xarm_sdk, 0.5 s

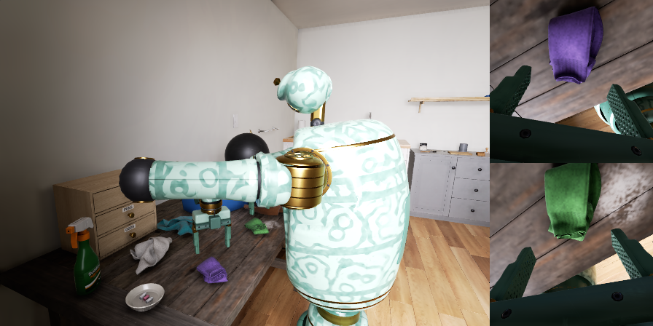R 368 -275 110, -1 -2 -100, -36 -93 2, 89. L 381 99 111, -1 -1 -100, -66 -75 1, 90. Base. Camera -47 774 539, 41 -89 -19, -91 -42 0
right.set_servo_cartesian([368.5, -274.6, 110.1, 178.8, 0.2, -21.1])
right.set_gripper_position(688)
left.set_servo_cartesian([381.3, 98.7, 111.3, 179.4, -0.2, -41.6])
left.set_gripper_position(694)
base.move(0.0, 0.0, 0.0)

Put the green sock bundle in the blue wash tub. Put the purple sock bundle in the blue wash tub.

right.set_servo_cartesian([377.1, -281.1, 111.8, 178.9, 0.4, -33.8])
right.set_gripper_position(735)
left.set_servo_cartesian([381.3, 98.7, 111.3, 179.3, -0.2, -41.6])
base.move(0.0, -0.1, 0.0)
